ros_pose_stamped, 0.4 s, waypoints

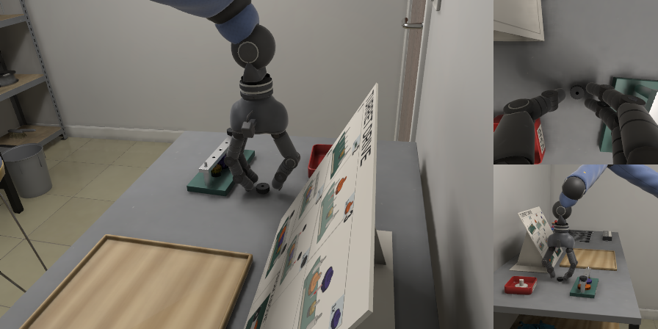R 822 -85 853, 0 -1 -100, -93 36 -1, 34, tips 0 -29 176, 15 28 178, -15 27 178. Base. Camera 795 -805 1282, -1 88 -48, 100 -4 -8
pose: {position: {x: 0.8218, y: -0.0849, z: 0.8526}, orientation: {x: 0.565, y: -0.825, z: 0.004, w: 0.000}}
gripper: {position: 0.0338}
thumb: {thumb_x: 0.0000, thumb_y: -0.0288, thumb_z: 0.1764}
index: {index_x: 0.0152, index_y: 0.0276, index_z: 0.1781}
middle: {middle_x: -0.0152, middle_y: 0.0274, middle_z: 0.1785}
base: {forward: 0.0000, left: 0.0000, turn_left: 0.000}

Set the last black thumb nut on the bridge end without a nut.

pose: {position: {x: 0.8210, y: -0.0841, z: 0.8448}, orientation: {x: 0.565, y: -0.825, z: 0.004, w: 0.000}}
gripper: {position: 0.0221}
thumb: {thumb_x: 0.0000, thumb_y: -0.0231, thumb_z: 0.1763}
index: {index_x: 0.0152, index_y: 0.0210, index_z: 0.1781}
middle: {middle_x: -0.0152, middle_y: 0.0193, middle_z: 0.1780}
